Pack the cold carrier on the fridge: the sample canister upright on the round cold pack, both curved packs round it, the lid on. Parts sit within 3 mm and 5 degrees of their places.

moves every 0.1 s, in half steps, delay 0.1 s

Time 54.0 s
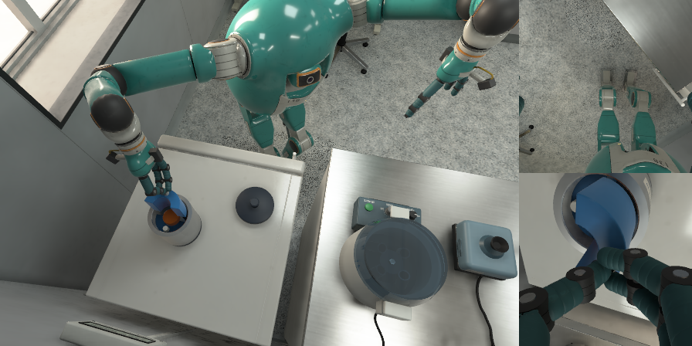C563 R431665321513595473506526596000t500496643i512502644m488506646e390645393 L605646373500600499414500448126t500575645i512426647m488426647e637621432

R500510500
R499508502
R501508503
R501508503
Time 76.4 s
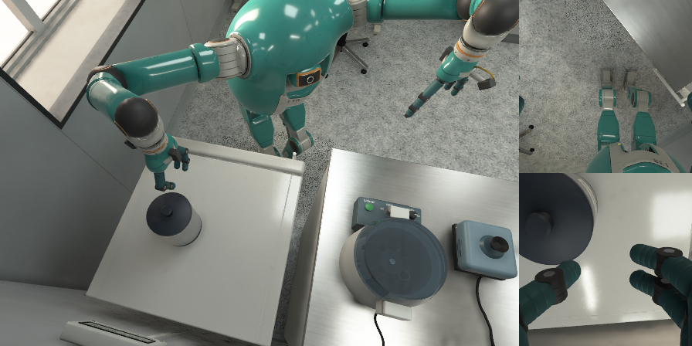C563 R439661329500600500530500595038t500472645i512527646m488527646e397635382 L605646373500600499414500448126t500575645i512426647m488426647e637621432

done
